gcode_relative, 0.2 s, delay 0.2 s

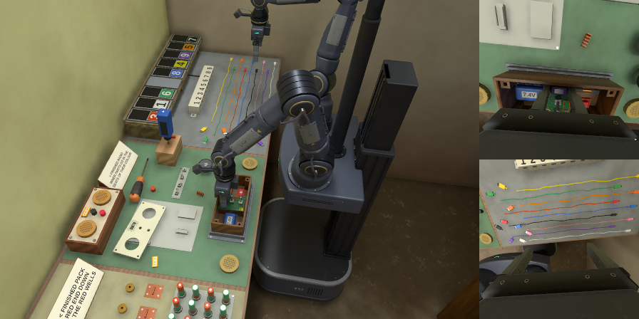R 323 -307 1093, 0 0 -100, 0 -100 0, 110. L 341 306 878, 0 0 -100, 2 -100 0, 38. Base. Camera 177 1069 1890, 10 -68 -72, -99 -17 2

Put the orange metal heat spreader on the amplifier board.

T2 G91 G1 X-0.2 Y-0.1 Z6.6
